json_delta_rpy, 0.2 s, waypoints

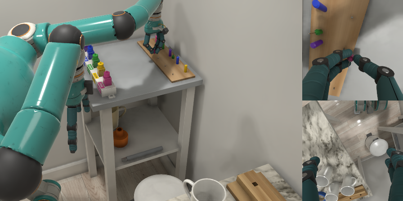R 331 -184 242, 0 0 -100, 0 100 0, 126, tips 0 -75 146, 12 74 147, -12 74 147. L 524 533 57, 1 -1 -100, -79 -61 0, 2, tips 0 9 145, 12 -9 147, -12 -10 147. Base. Camera 504 -875 847, 1 80 -60, 100 0 2

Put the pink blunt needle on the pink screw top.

{"right": {"position": {"x": -0.2, "y": 0.1, "z": -0.6}}, "left": {"position": {"x": -29.8, "y": -40.1, "z": 10.0}, "rotation": {"roll": -0.1, "pitch": 0.3, "yaw": 1.7}, "grip": 0.00, "thumb": {"thumb_x": 0.0, "thumb_y": -4.7, "thumb_z": -2.0}, "index": {"index_x": 0.0, "index_y": 4.0, "index_z": -1.1}, "middle": {"middle_x": 0.0, "middle_y": 4.3, "middle_z": -1.5}}, "base": {"forward": 0.1, "left": 0.0, "turn_left": 0.0}}
